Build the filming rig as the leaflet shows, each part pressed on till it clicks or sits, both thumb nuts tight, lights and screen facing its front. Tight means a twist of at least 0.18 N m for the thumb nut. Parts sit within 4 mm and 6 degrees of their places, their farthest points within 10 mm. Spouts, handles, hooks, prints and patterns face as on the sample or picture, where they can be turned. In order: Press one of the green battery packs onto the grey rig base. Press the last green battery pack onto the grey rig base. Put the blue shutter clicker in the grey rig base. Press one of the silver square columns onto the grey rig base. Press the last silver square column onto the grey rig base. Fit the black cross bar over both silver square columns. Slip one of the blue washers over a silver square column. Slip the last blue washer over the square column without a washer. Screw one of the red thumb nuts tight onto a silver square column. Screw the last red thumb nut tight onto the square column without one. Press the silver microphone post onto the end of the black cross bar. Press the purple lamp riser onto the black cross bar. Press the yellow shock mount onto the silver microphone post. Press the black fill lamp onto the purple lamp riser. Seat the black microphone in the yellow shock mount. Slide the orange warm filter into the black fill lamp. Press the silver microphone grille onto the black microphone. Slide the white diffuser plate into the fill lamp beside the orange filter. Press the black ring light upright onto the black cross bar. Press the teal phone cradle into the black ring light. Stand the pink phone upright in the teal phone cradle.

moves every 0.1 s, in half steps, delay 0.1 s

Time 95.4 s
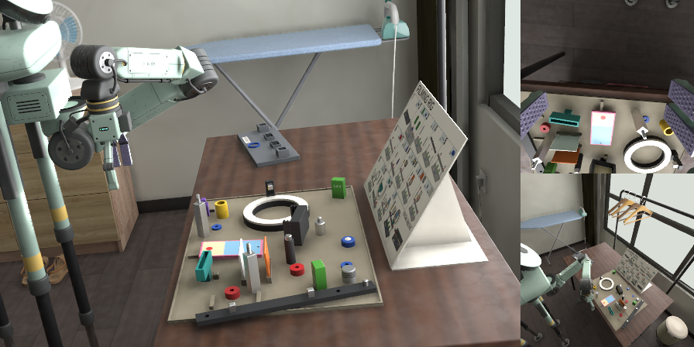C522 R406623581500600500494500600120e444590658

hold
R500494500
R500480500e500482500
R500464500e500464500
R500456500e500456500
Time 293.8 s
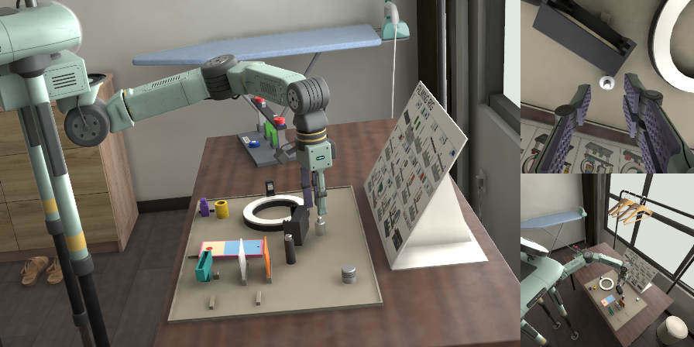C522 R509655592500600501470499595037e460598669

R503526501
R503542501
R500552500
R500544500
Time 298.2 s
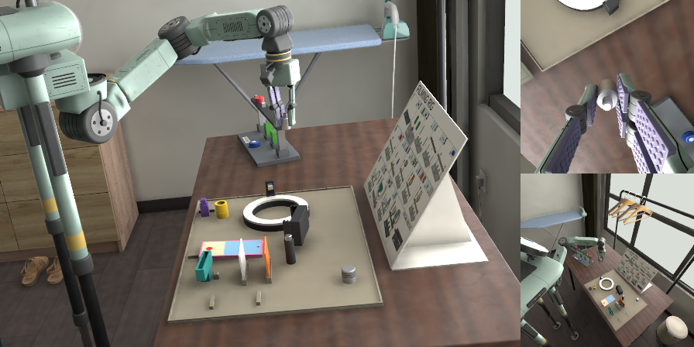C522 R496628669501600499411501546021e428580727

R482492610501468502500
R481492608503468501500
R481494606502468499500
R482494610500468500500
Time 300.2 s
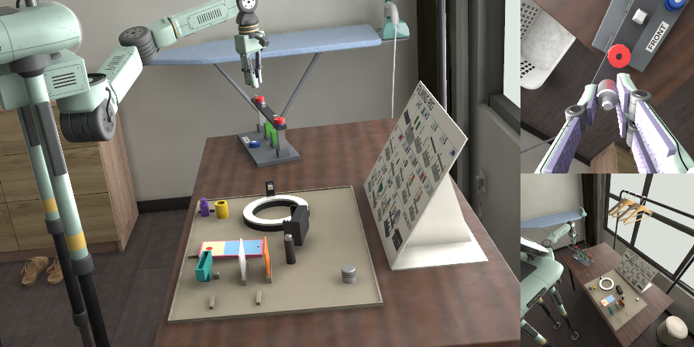C522 R475631786500600499425499434021e396588748

R500518506
R503506501500500500500
hold
hold
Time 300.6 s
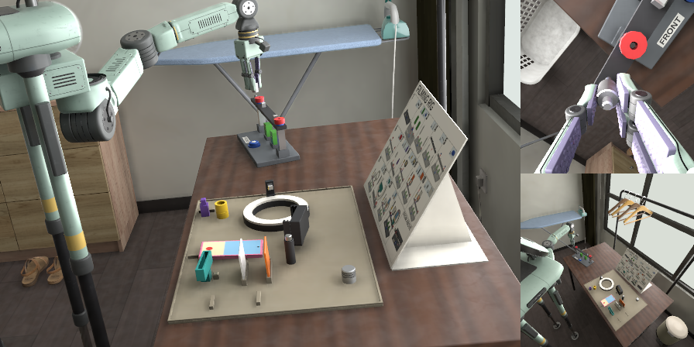C522 R475635789500600500427500432021e396590749

hold
hold
hold
R501498497
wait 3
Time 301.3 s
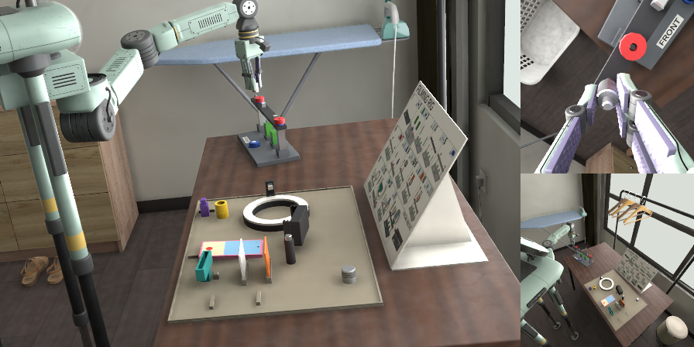C522 R475635789500600500427500432021e396590749

R498508501
R497514499
R497518499
R500516500
R501518502
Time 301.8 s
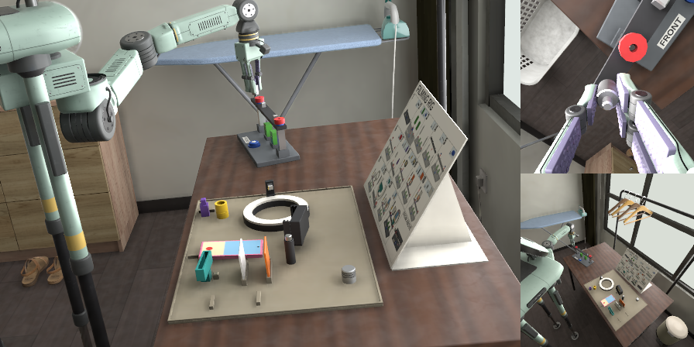C522 R475637789500600500427500432021e395591749

R500518500
R498520501
R498522501
R498530501501500502500
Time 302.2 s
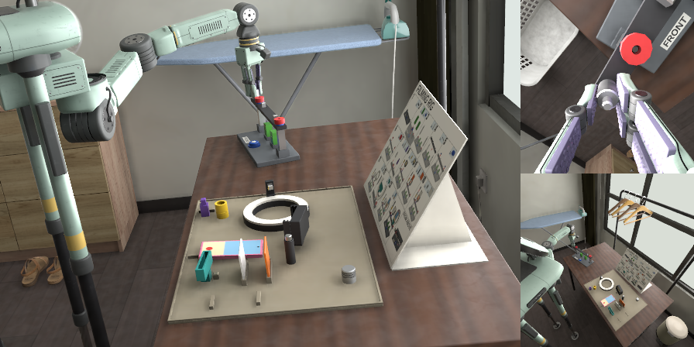C522 R475641789500600500427500432021e394592750

R500536500
R500536500
hold
hold
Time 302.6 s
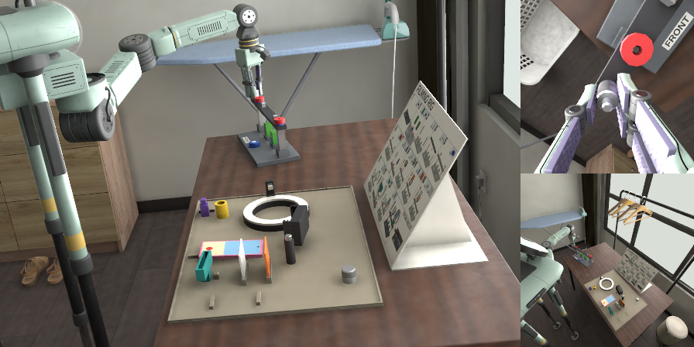C522 R475642789501600501427501432021e394593750

hold
R500514500498500501500
R500502500500500500490
R500498500
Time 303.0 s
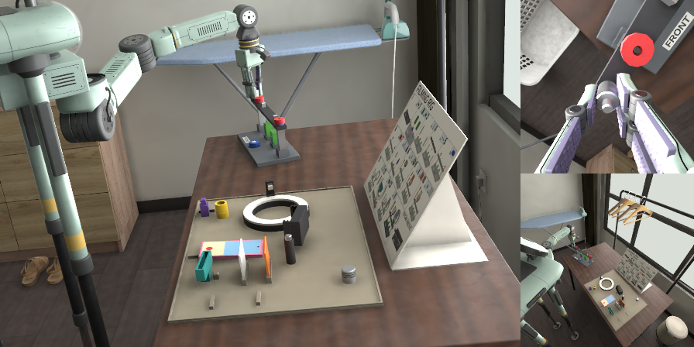C522 R475642789501600501427501432021e394593750

R500494500
hold
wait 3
R500494500500500500512
hold
